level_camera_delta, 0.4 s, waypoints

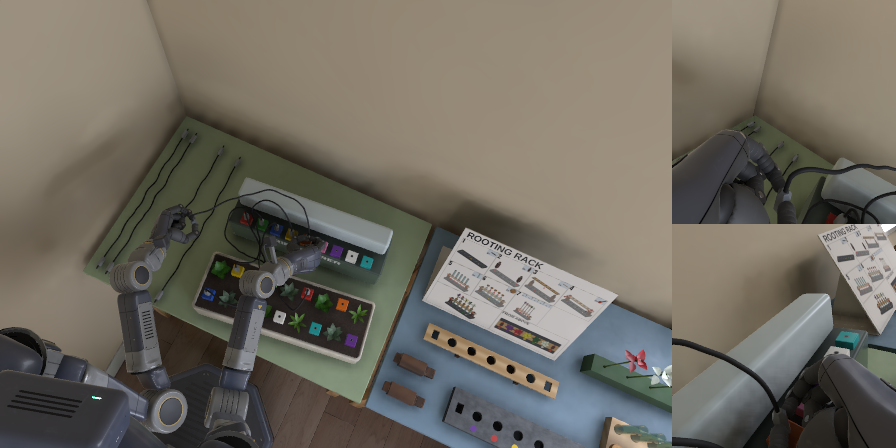R 34 1342 469, 6 64 77, 100 -4 -4, 3, tips 20 33 107, 18 57 108, 6 45 63, -10 43 56, -22 42 51. L -254 1235 466, 71 61 35, 44 0 -90, 2, tips 18 -34 106, 18 -58 108, 7 -45 63, -10 -43 56, -22 -42 51. Base. Camera 1477, 8 93 36, 100 -8 0

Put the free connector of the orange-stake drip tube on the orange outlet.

R499507501497506508497t501522486i505480486m500500500r500500500l500500500 L500500501500500500498t501492496i502508495m500500500r500500500l501501500
